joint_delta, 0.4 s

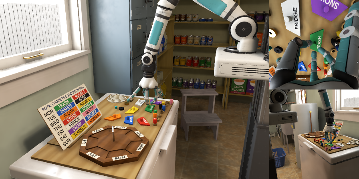R joints 0 48 114 0 18 -132, 511 -2 60, 0 0 -100, -68 74 0, 27, tips 0 -22 147, 111 -36 131, 13 17 146, -13 17 147, -111 -36 131. Torso joints 861. Base. Camera 162 1226 568, 31 -89 -32, -94 -33 -1

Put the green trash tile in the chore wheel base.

R500519492499488500490t500506500i502499497m497497500r503496500l498499497
